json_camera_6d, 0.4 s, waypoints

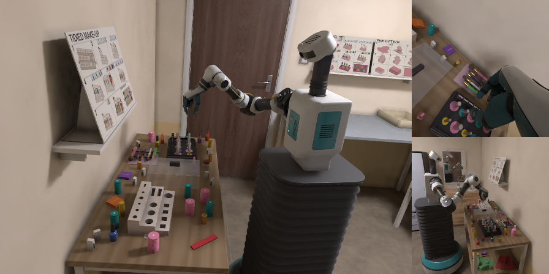R -77 -128 1470, -8 92 39, -99 -1 -17, 10, tips 15 29 124, 15 64 125, 6 44 74, -10 40 66, -22 39 60. Base. Camera 751, 8 -92 -39
{"arm": {"position": [-0.077, -0.128, 1.470], "rotation": [0.153, 0.394, -0.906, -0.985, -0.012, -0.172], "gripper": 0.010, "thumb": [0.015, 0.029, 0.124], "index": [0.015, 0.064, 0.125], "middle": [0.006, 0.044, 0.074], "ring": [-0.010, 0.040, 0.066], "little": [-0.022, 0.039, 0.060]}, "base": [0.000, 0.000, 0.000]}

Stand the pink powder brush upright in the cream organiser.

{"arm": {"position": [-0.078, -0.128, 1.470], "rotation": [0.153, 0.395, -0.906, -0.985, -0.011, -0.171], "gripper": 0.010, "thumb": [0.015, 0.029, 0.125], "index": [0.015, 0.065, 0.125], "middle": [0.006, 0.043, 0.074], "ring": [-0.010, 0.040, 0.066], "little": [-0.021, 0.039, 0.060]}, "base": [0.006, -0.021, 0.209]}
